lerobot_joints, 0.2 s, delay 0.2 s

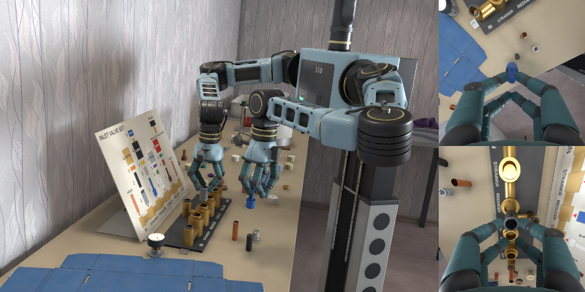R joints 81 24 -100 102 -102 78 -71, 410 -32 918, 0 -1 -100, 88 -48 1, 20, tips 19 -19 131, 19 17 131, -19 13 130, -19 -12 130. L joints 64 62 -75 137 -105 93 -77, 333 186 981, 0 0 -100, -86 -51 0, 6, tips 19 11 130, 19 -11 131, -19 -6 128, -19 5 129. Torso joints 768. Base. Camera 711 1107 1348, -27 -93 -25, -96 26 7
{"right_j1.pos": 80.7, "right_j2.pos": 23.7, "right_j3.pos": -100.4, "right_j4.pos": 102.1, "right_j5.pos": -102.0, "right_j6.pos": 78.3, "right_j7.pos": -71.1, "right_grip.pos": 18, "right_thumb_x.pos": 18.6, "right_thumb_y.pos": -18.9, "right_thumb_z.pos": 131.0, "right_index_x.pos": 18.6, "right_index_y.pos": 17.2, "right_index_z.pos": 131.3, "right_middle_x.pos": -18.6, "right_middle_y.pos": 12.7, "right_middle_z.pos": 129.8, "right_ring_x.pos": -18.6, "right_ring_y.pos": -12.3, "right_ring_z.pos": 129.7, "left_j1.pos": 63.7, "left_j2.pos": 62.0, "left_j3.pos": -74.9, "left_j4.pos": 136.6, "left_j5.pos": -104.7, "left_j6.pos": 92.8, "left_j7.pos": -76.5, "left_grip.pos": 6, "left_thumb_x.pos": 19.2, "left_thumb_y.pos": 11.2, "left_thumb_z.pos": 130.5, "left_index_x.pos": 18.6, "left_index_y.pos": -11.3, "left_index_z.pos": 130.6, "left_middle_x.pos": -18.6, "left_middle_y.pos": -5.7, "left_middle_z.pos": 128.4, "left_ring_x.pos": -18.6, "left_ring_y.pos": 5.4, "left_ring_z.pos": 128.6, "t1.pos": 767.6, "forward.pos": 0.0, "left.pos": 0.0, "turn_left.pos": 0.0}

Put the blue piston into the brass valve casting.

{"right_j1.pos": 80.7, "right_j2.pos": 24.1, "right_j3.pos": -100.4, "right_j4.pos": 102.3, "right_j5.pos": -102.1, "right_j6.pos": 78.2, "right_j7.pos": -71.2, "right_grip.pos": 4, "right_thumb_x.pos": 18.6, "right_thumb_y.pos": -14.0, "right_thumb_z.pos": 130.0, "right_index_x.pos": 18.6, "right_index_y.pos": 9.7, "right_index_z.pos": 128.8, "right_middle_x.pos": -18.6, "right_middle_y.pos": 10.6, "right_middle_z.pos": 129.5, "right_ring_x.pos": -18.6, "right_ring_y.pos": -10.6, "right_ring_z.pos": 129.5, "left_j1.pos": 63.8, "left_j2.pos": 61.6, "left_j3.pos": -75.0, "left_j4.pos": 136.5, "left_j5.pos": -104.8, "left_j6.pos": 93.0, "left_j7.pos": -76.2, "left_grip.pos": 0, "left_thumb_x.pos": 18.4, "left_thumb_y.pos": -0.3, "left_thumb_z.pos": 125.7, "left_index_x.pos": 19.6, "left_index_y.pos": 8.8, "left_index_z.pos": 119.6, "left_middle_x.pos": -18.6, "left_middle_y.pos": 7.3, "left_middle_z.pos": 121.4, "left_ring_x.pos": -18.6, "left_ring_y.pos": -7.6, "left_ring_z.pos": 121.6, "t1.pos": 767.6, "forward.pos": 3.3, "left.pos": 19.4, "turn_left.pos": 0.8}
